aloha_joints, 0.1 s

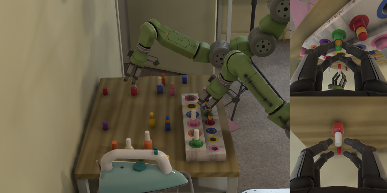R joints 5 23 35 59 144 113 51, 703 -246 82, 43 -2 -90, 5 100 0, 25, tips 18 -21 146, 18 21 146, -18 20 146, -18 -20 146. L joints -35 -30 48 114 137 127 42, 386 -25 74, 39 -31 -87, 62 78 0, 11, tips 18 12 146, 18 -14 147, -18 -5 143, -18 6 144. Torso joints 647. Base. Camera 530 1343 946, 6 -85 -52, -100 -4 -5
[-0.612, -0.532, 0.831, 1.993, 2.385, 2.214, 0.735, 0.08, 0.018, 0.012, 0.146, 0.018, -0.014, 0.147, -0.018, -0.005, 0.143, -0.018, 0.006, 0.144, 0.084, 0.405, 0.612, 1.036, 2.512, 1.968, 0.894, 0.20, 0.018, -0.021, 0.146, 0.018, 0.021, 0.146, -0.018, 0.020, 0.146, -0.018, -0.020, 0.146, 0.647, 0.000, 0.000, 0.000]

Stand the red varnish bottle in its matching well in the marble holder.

[-0.609, -0.531, 0.823, 1.995, 2.393, 2.202, 0.740, 0.00, 0.018, -0.002, 0.140, 0.018, 0.006, 0.138, -0.018, 0.006, 0.138, -0.018, -0.005, 0.138, 0.085, 0.405, 0.609, 1.036, 2.516, 1.963, 0.895, 0.20, 0.018, -0.021, 0.146, 0.018, 0.021, 0.146, -0.018, 0.020, 0.146, -0.018, -0.021, 0.146, 0.647, 0.000, 0.000, 0.000]
